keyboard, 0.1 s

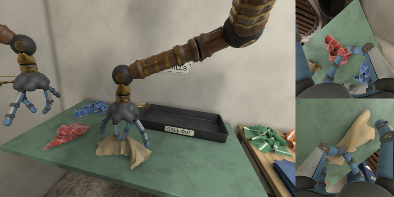R -87 409 551, 0 100 0, -38 0 -93, 0, tips 0 -14 175, 115 0 177, 0 4 171, -115 0 177. L -488 327 617, 0 100 0, -100 0 8, 29, tips 0 25 179, 146 0 157, 0 -24 179, -146 0 157. Base. Camera 485, 2 36 93, 100 -6 0

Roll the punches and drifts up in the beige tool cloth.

R> a1 r1 L> x1
